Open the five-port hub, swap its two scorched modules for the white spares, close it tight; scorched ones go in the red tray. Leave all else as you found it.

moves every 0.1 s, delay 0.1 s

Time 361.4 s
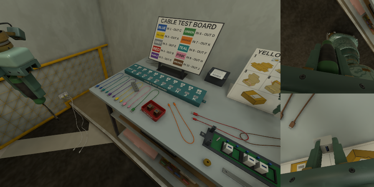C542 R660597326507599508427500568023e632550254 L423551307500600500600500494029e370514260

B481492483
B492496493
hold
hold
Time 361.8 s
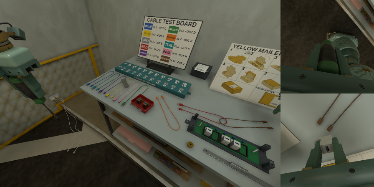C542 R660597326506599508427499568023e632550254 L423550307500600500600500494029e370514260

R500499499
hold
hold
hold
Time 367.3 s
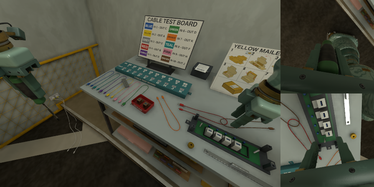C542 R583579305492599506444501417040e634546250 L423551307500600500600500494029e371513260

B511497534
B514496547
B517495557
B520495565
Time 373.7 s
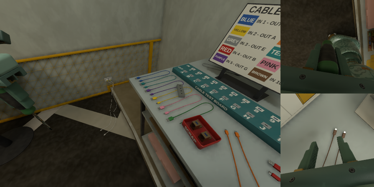C542 R675569208533591476493477403043e610516167 L423550297500600500600500495029e369513252

R542505455493497492500e501509497
R542507457492498490500e503513498
R544509459493498488500e504519498
R546511462494497486500e504526498
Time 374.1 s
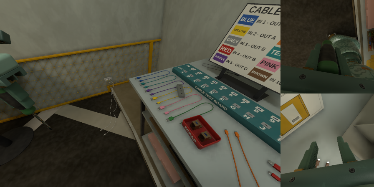C542 R694571189544584468493468405043e610520165 L423550297500600500600500495029e369513252

R542512468496497485500e505523499
R525508482498498490500
hold
R501500501
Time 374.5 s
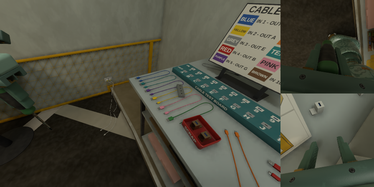C542 R710575175559573466490464407043e611528165 L423550297500600500600500495029e368513252

hold
R506502498499499499500
R523506485495495497500e507502507
R539510475493492493500e514510512
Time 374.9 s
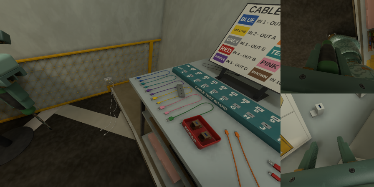C542 R711576175560572465490464407043e612528165 L423550297500600500600500495029e369513252

R548513479500495485500e516523513
R549514488508498480500
R538512499514499482500
R525509508517498486500
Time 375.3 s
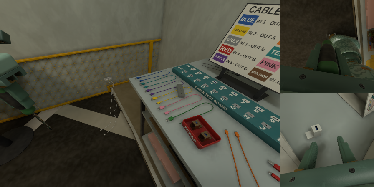C542 R731581166575559470490466407043e619538171 L423550297500600500600500495029e369513252

R517506509516498490500
R513505507513498492500
R508503503
R502501501502500499500
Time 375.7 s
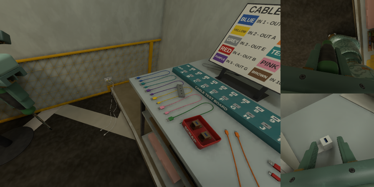C542 R739585169585551485488490401043e621548175 L423550297500600500600500495029e369513252

hold
hold
R504505499503498501500
R508510499505496502500
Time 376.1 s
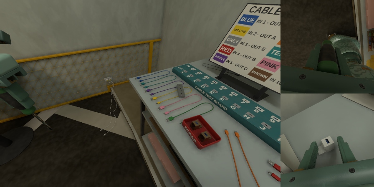C542 R740585169585551486488492401043e621549176 L423550297500600500600500495029e369513252

R509511499505496502500
R508510499505497501500
R504506499503498501500
hold
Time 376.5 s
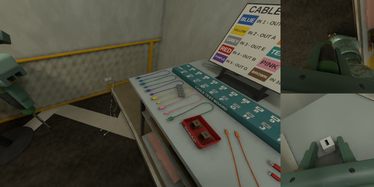C542 R743590169584554494494499400043e626552184 L423550297500600500600500495029e369513252

R500500500500500500500
hold
hold
R500499499500500500460
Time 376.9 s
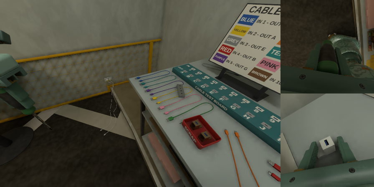C542 R744590169584554495494500400043e627552185 L423550297500600500600500495029e369513252

R500499499500500500460
R500500500500500500462
hold
R500499500
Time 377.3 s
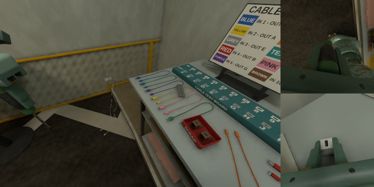C542 R744590169584554495494500400023e627552185 L423550297500600500600500495029e369513252

R500495499
R500491499
R499493500
hold
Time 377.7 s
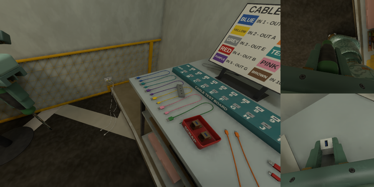C542 R744588169584554495494500400023e627551185 L423550297500600500600500495029e369513252

hold
hold
R500499499
R499498499499500500500
R493494499493502503500
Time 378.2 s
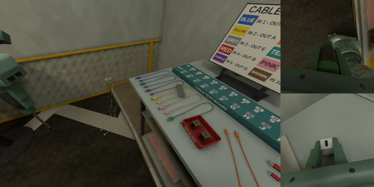C542 R744588169584554495494500400023e627550184 L423550297500600500600500495029e369513252

R486490499485504507500
R480486498480505509500
R475483498477507511500e494462490
R466478504471508513500e496452498
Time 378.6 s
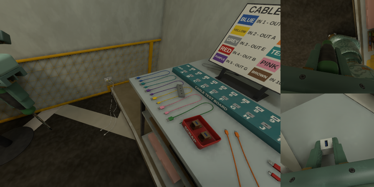C542 R738584169579558480491479403023e624541177 L423550297500600500600500495029e369513252

R458474511467508514500e499442510
R456478524473506510500e500439521
R458486536483502506500e499446525
R463496545495497503500
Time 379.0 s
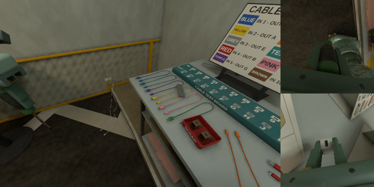C542 R721573174565555447489438422023e622516180 L423550297500600500600500495029e369513252

R468502552505492500500
R471504556511488499500
R472504559515485500500
R472503560516484501500
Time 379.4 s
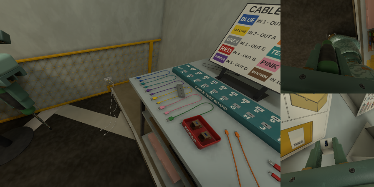C542 R706573196570555456498439420023e619505182 L423550297500600500600500495029e369513252

R472503560516482502500e490509481
R470504561516480503500e491515479
R469505560516478503500e492517482
R467508560517476504500
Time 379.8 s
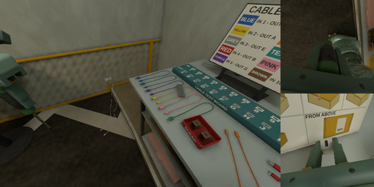C542 R693575222576564489521459411023e614508175 L423550297500600500600500495029e369513252

R465511560517474504500
R463514557517473504500e496536482
R461517554518472504500
R460521552519470502500
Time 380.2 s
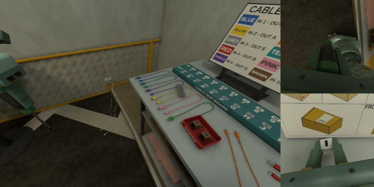C542 R677579247569565533556482419023e612519167 L423550297500600500600500495029e369513252

R462523546518472501500
R476519528511483501500
R492513510504493501500
R499506502
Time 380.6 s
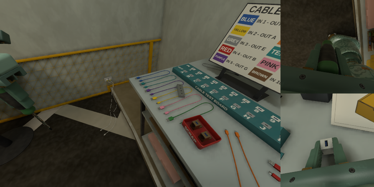C542 R662589265549555568581499442023e611535164 L423550297500600500600500495029e369513252

hold
R501504500
hold
R501504500500501501517
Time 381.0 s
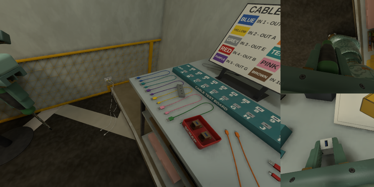C542 R662590266548554570583500444023e612536164 L423550297500600500600500495029e369513252

hold
hold
hold
R502501500498500501500
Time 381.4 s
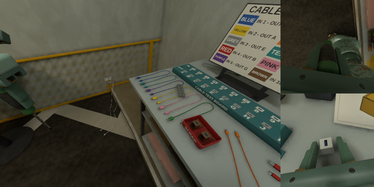C542 R662590266548553570582501443040e611537164 L423550297500600500600500495029e369513252

R501496499494500503500
R501490498490500506500
R501487498484500511500e514436529
R501488498479500514500e514438538
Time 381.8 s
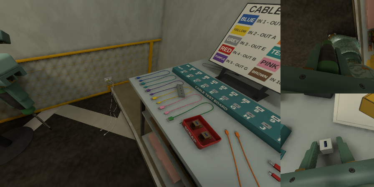C542 R662588265545561565582500443040e614526167 L423550297500600500600500495029e368513252

R500490499476500516500e514457538
R500493498472501519500e518474542
R498495498469500522500e522484549
R497497499469499522500
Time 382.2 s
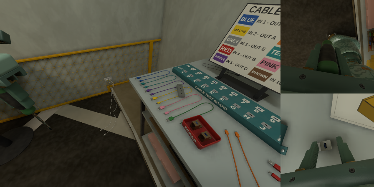C542 R662584265526589536582499443040e621506184 L423550297500600500600500495029e369513252

R498499499474500519500
R498500498485500511500
R499500498495500504500
hold
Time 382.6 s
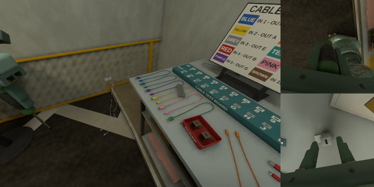C542 R661583264500600501583500444040e628504203 L423550297500600500600500495029e368513251

hold
R498511501500502499500
R497520501500503499500
R498519500
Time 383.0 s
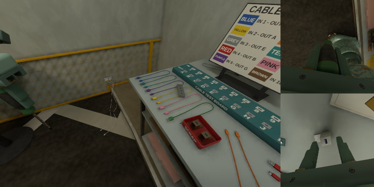C542 R660585264500600500582500443040e629505204 L423550297500600500600500495029e369513252

R500512499
R500506499
hold
hold
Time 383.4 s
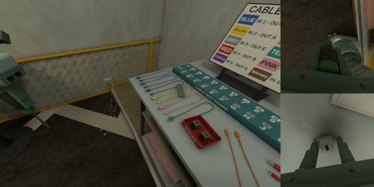C542 R660591264500600500581500442040e630507205 L423550297500600500600500495029e369513252

R500499500500500500460
hold
hold
hold
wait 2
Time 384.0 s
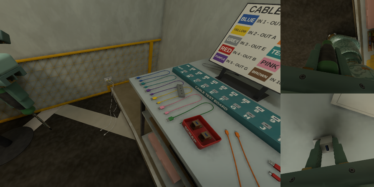C542 R660591265500600500581500442023e630507205 L423550297500600500600500495029e369513252

R500499499
R500494499
R500489500
R499492500
hold
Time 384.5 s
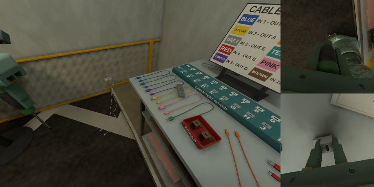C542 R660589265500600500581500442023e630506205 L423550297500600500600500495029e369513252

hold
hold
R500497499 L500497499
R500490499501500500500e498485502 L500490499e500492498
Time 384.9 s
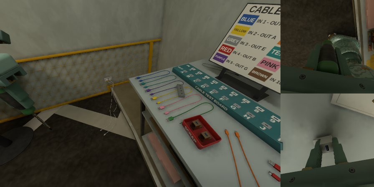C542 R660588264500600500581500442023e629506205 L423550297500600500600500495029e369513252

R500482499e497472504 L499481498e501484498
R501476498e498468504 L499475497501500500500e501480497
R500474499e498469503 L500473498e502478498
R500475500e498472502 L500475501e502477498
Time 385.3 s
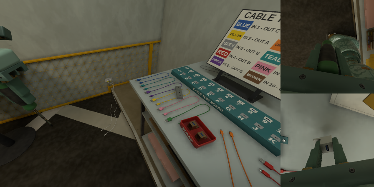C542 R660587268500600501581500442023e629503210 L423548300500600501600500495029e369515255

R501480500e499476502 L500480501e502479499
R500482500e500477503 L500483501e502481499
R500486500e501479504 L500487500e501483499
Re501487505 L500494501499500500500
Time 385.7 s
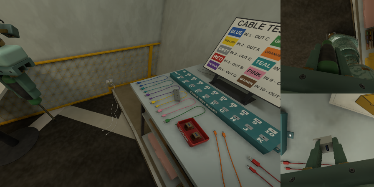C542 R660587273500600501581500442023e628501216 L423549305500600501600500494029e370515258

hold
hold
hold
hold
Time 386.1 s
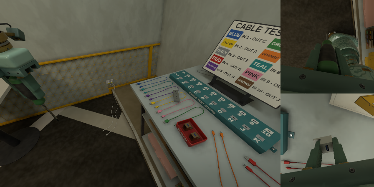C542 R660589274500600501581500442023e629500218 L424551306500600500600500494029e371514259

hold
Re503507493
Re507517487
R500500500499500500500e508522486
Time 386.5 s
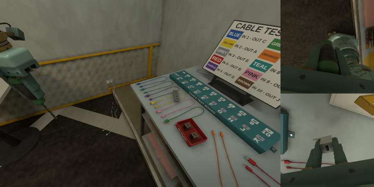C542 R660589274500600501581501442023e629501217 L424551306500600500600500494029e371514259

Re508523487
Re507522488
Re506522489
Re505522491
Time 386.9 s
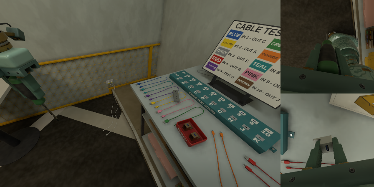C542 R661589274500600500581500442023e633511211 L424551306500600500600500494029e371514260

Re504522492
R499500500e504521494
Re503520495
R500499500e503520497
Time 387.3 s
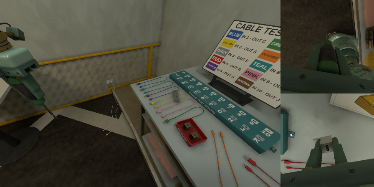C542 R660589274500600500581500442023e635521207 L424551306500600500600500494029e371514259

Re502518497
Re502516499
Re501517497
Re501517498
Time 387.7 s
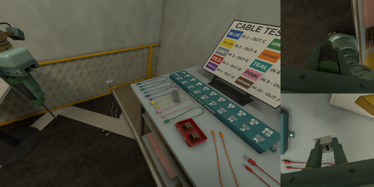C542 R661589274500600500581500441023e636529206 L424551306500600500600500494029e371514259

Re501516500
hold
hold
R499499500
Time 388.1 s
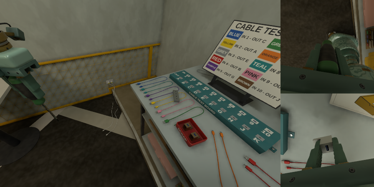C542 R661589274500600500581500441023e636535206 L424551306500600500600500494029e371514259

hold
hold
hold
Re500507499
hold
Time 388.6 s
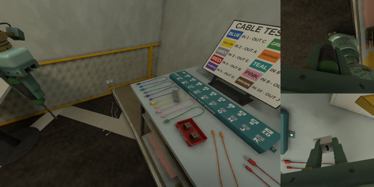C542 R660589274500600500581500441023e636535206 L424551306500600500600500494029e371514259

hold
hold
hold
R477501515500506499500
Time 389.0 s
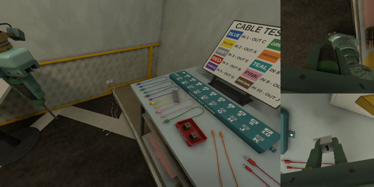C542 R660589274500600500581500441023e636537206 L424551306500600500600500494029e371514260

R454502529500513499500
R446501534500514500500
R445501534501514501500
R446502533501514501500 L500499499
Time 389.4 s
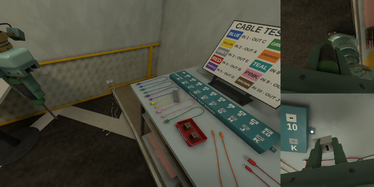C542 R642590286501600500570499428023e638537212 L424551306500600500600500494029e371514259

R445502534500514501500
R444502535500515500500
R445502534501515500500
R447502533501514500500e494499549
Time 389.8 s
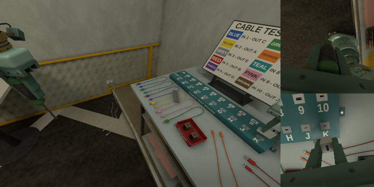C542 R617591301501600499552499414023e638537229 L423551306500600500600500494029e371514259

R446501533501514501500e489497553
R446501534501514501500
R446502534500514500500
R446502533500514500500
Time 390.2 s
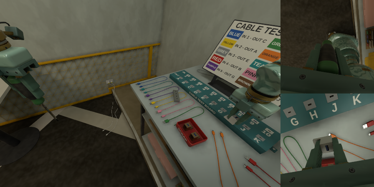C542 R593591315501600500532499405023e634536252 L423550306500600500600500494029e371514259

R446502534501514500500
R446503534501514501500
R445505534501514501500
R446507534501515500500
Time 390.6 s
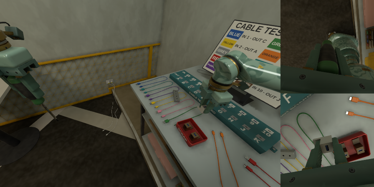C542 R569593330500600499511499401023e620538275 L423550306500600500600500494029e371514259

R451509531501514500500
R470506518501508500500
R490502506
hold
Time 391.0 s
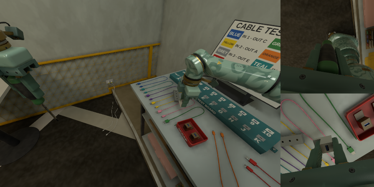C542 R552596340501600499495499400023e604541290 L424550306500600500600500494029e371514259

hold
hold
hold
R501499499 B499503500
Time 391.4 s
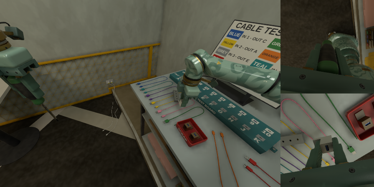C542 R552596340501600499495499400023e604541290 L423550306500600500600500494029e371514259

B495510500
B491517500
B490518500
B493512500
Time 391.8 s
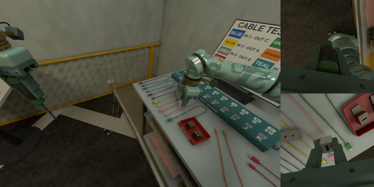C542 R552596340501600499495499400023e605541291 L423550306500600500600500494029e372514260

B497504498
B499500491
B498501482
B496502474
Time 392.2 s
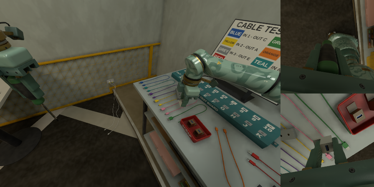C542 R552596340501600499495499400023e603541291 L423550306500600500600500494029e370514258

B494502466
B492503457
B491504449
B491504443
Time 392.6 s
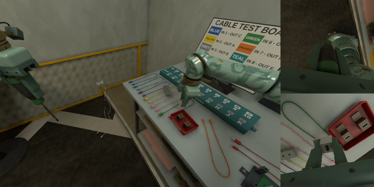C542 R552596340501600499495499400023e602541293 L423550306500600500600500494029e370514257

B490505437
B489505432
B488506427
B487506424
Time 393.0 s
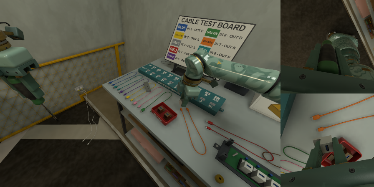C542 R552596340501600499495499400023e602541294 L423550306500600500600500494029e369514256

B487506422
B487506422
B487506421
B488506421
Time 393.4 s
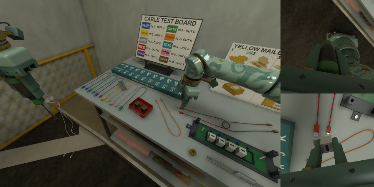C542 R552596340500600499495499400023e601541294 L423550306500600500600500494029e369514256

B488506424
B488506427
B488505431
B489505435
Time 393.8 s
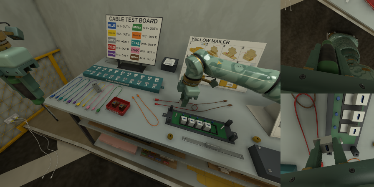C542 R552596340500600499495499400023e602541294 L423550306500600500600500494029e369514257

B490505440
B492504447
B493503455
B494502463
